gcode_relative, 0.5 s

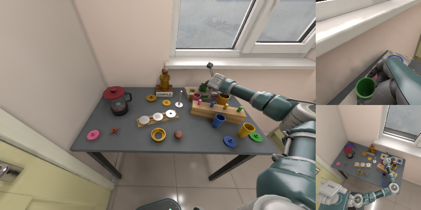R 679 -491 93, 67 14 -73, 21 -98 0, 32, tips 15 15 125, 14 79 126, 7 44 72, -10 41 65, -21 39 59. Base. Head -13 44. Camera 133 -24 518, 70 -16 -70, -22 -97 0

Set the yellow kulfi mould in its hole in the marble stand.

G91 G1 X-17.8 Y-2.3 Z31.7 A0.0 B0.1 C-1.0 S39.5
M100 (thumb) -0.1 -3.8 0.0
M100 (index) 0.0 5.1 0.2
M100 (middle) 0.0 -0.1 1.5
M100 (little) -0.3 0.0 1.0
